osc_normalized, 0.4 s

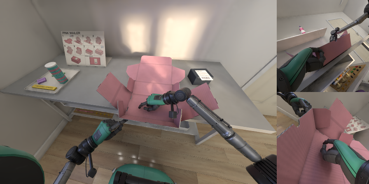R 456 10 784, 3 13 -99, 21 97 13, 0, tips 33 78 94, 27 111 120, 5 40 64, -9 37 59, -22 38 54. L 334 150 791, 68 -56 -47, -35 31 -88, 0, tips 33 -78 95, 29 -102 123, 5 -40 64, -10 -37 59, -22 -38 55. Base. Head 10 38. Camera 152 15 1263, 67 14 -73, 17 -98 -3

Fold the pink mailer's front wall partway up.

[0.000, 0.000, 0.000, 0.000, 0.000, 0.000, 1.00, 0.000, 0.000, 0.000, 0.000, -0.007, 0.002, 0.000, 0.000, 0.000, 0.000, 0.000, 0.000, 0.000, 0.000, 0.000, 0.164, 0.009, 0.114, 0.099, 0.120, 0.121, 1.00, 0.000, 0.000, 0.000, -0.004, -0.031, -0.017, 0.000, 0.000, 0.000, 0.000, 0.000, 0.000, 0.000, 0.000, 0.000, 0.000, 0.000, 0.000, 0.000, 0.000]
